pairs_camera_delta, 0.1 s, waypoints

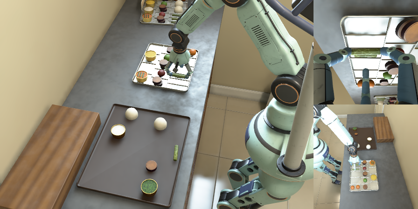R 109 -155 1531, 6 55 83, -71 -56 43, 66, tips 0 -43 146, 37 22 147, -32 19 146. Base. Camera 1067, -1 -68 -73

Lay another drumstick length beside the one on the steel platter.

position x=+0 y=+24 z=+21 rotation rx=+0.0 ry=+0.2 rz=+0.2 grip=-15 thumb thumb_x=+0 thumb_y=+4 thumb_z=-1 index index_x=-5 index_y=-6 index_z=-1 middle middle_x=+0 middle_y=+0 middle_z=+0 | base forward=+0 left=+0 turn_left=+0.0
